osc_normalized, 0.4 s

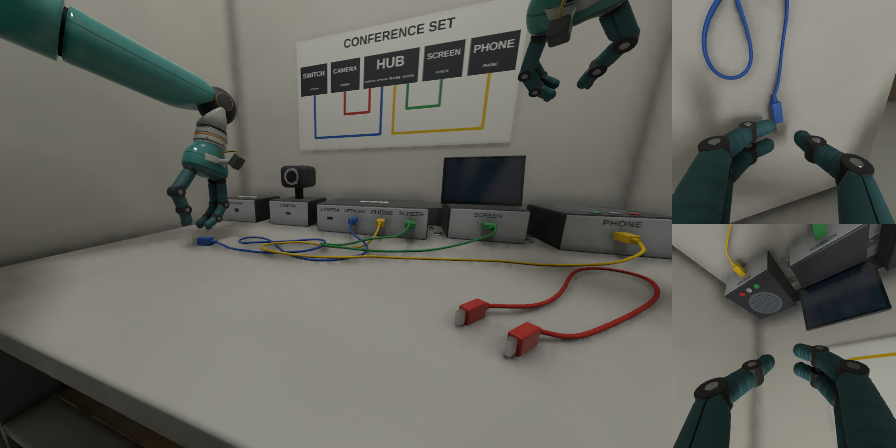R 682 13 1120, 77 -13 -63, 17 99 0, 20, tips 0 -19 145, 12 18 147, -12 18 147. L 342 533 900, -32 -11 -94, -89 -30 33, 21, tips 0 20 145, 12 -18 147, -12 -18 146. Base. Head 38 12. Camera 172 57 982, 77 60 -21, 62 -79 0

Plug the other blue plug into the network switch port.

[0.000, 0.000, 0.000, 0.000, 0.000, 0.000, 0.68, 0.000, 0.000, 0.000, 0.000, 0.000, 0.000, 0.000, 0.000, 0.000, 0.014, -0.020, -0.022, 0.003, 0.001, 0.056, 0.67, 0.000, 0.000, 0.000, 0.000, 0.010, 0.000, 0.000, 0.000, 0.000, 0.000, 0.000, 0.000, 0.000, 0.000]
